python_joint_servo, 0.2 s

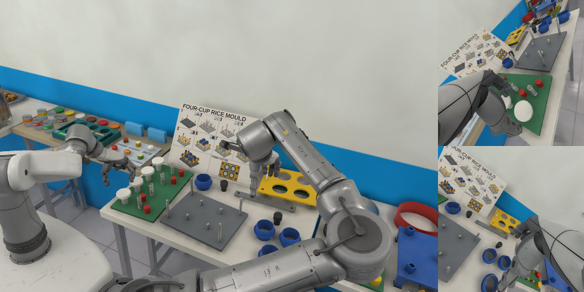R joints 94 73 -68 104 -100 78 -126, 616 -213 291, 0 0 -100, 100 0 0, 104, tips 9 -10 133, 25 112 135, 7 113 135, -11 113 131. L joints 23 75 -17 133 71 -69 22, 540 323 123, 0 0 -100, -84 54 1, 70, tips 12 -8 134, 26 -94 136, 6 -94 135, -11 -43 72. Torso joints 664. Base. Camera -129 -496 893, 74 43 -52, 51 -86 3
right.servo_j([1.636, 1.274, -1.182, 1.816, -1.750, 1.361, -2.195])
right.gripper.move(0.104)
right.move_thumb(0.009, -0.010, 0.133)
right.move_index(0.025, 0.112, 0.135)
right.move_middle(0.007, 0.113, 0.135)
right.move_ring(-0.011, 0.113, 0.131)
left.servo_j([0.410, 1.305, -0.294, 2.320, 1.237, -1.201, 0.392])
left.gripper.move(0.070)
left.move_thumb(0.012, -0.008, 0.134)
left.move_index(0.026, -0.094, 0.136)
left.move_middle(0.006, -0.094, 0.135)
left.move_ring(-0.011, -0.043, 0.072)
torso.move(0.664)
base.move(0.000, 0.000, 0.000)

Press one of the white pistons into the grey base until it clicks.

right.servo_j([1.548, 1.373, -1.184, 1.868, -1.762, 1.281, -2.240])
left.servo_j([0.391, 1.270, -0.328, 2.307, 1.198, -1.170, 0.349])
left.move_thumb(0.011, -0.008, 0.134)
left.move_ring(-0.011, -0.044, 0.071)
